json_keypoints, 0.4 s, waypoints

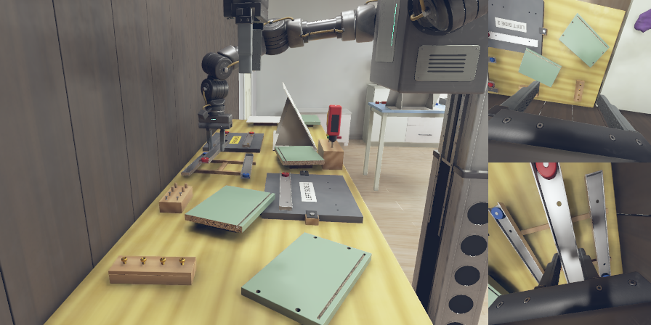R 635 -191 81, 0 -1 -100, 100 -3 0, 33. L 428 356 381, 0 0 -100, 0 100 0, 110. Base. Camera 335 978 396, 16 -94 -30, -99 -17 0
{"right": {"points": [634.4, -190.7, 200.9, 608.0, -190.7, 80.9, 661.3, -192.1, 81.0]}, "left": {"points": [427.7, 355.9, 500.8, 427.6, 420.8, 380.8, 427.7, 290.8, 380.8]}, "base": [0.0, 0.0, 0.000]}

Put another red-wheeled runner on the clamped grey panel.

{"right": {"points": [562.5, -150.7, 210.3, 544.5, -138.5, 90.3, 581.0, -162.4, 90.3]}, "left": {"points": [427.2, 355.8, 501.0, 427.2, 420.9, 381.0, 427.3, 290.9, 381.0]}, "base": [0.1, 0.0, 0.000]}
